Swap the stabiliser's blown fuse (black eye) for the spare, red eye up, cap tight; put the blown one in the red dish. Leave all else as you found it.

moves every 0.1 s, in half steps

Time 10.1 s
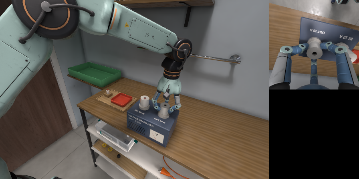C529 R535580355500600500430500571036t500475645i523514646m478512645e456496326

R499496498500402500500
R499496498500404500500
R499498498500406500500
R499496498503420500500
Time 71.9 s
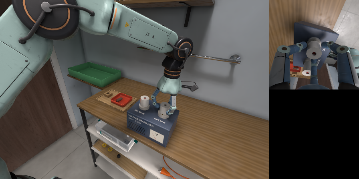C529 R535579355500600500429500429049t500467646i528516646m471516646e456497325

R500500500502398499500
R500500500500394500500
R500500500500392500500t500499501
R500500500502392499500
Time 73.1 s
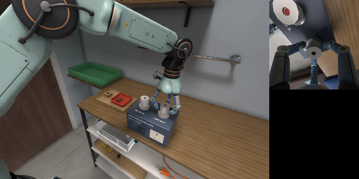C529 R535580355500600500600500509052t500466647i529517646m471517646e456496325

R500500500500392500500
R500500500501390502500
R500500500501390502500
R500500500502392499500
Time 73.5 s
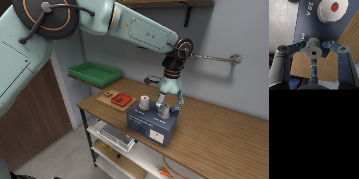C529 R535580355500600500561500579052t500466647i529517646m471517646e456497325

R500500500502392499500
R500500500500392500500
R500500500500392500500
R500500500502392499500
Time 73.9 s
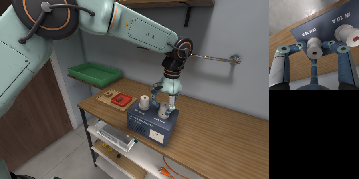C529 R535580355500600500483500599052t500466647i529517646m471517646e456496325

R500500500502392499500
R500500500500394500500
R500500500500396500500t500506500i496497501m505498501
R500500500500410500500t500512500i491494501m510495501
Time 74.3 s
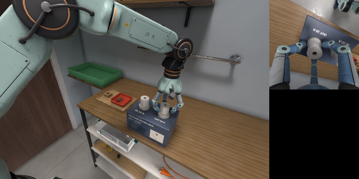C529 R535580355500600500417500556050t500467647i529517646m472516646e456496325

R500500500500430500500t500512500i490494500m510494500
R500500500500462500500t500503499i496498499m504497499
R500500500500486500500t500507496i489494495m511494494
Rt500514493i482490491m519490490
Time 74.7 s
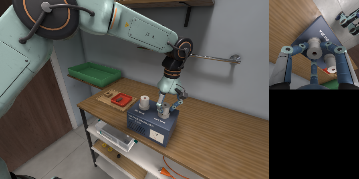C529 R535580355500600500403500526038t500474647i524514647m476513647e456497326

R500500500t500516493i480488490m522489489
R500498500502506499500
R500498500500530500500
R500498500500558500500i480489490m520489490
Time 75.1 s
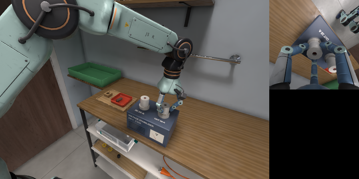C529 R535580355500600500406500535036t500475646i524512646m478514646e456497326

R500498500500580500500
R500498500500596500500
R500500500498598501500
R500500500498600501500i479491490m518488490
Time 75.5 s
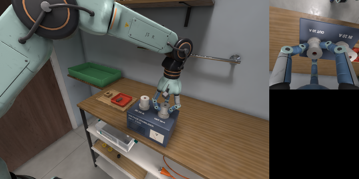C529 R535580355500600500449500586036t500475646i524512646m478514646e456497326

R500498500500600500500
R500498500499600498500
R500500500498602501500
R500500500500600500500
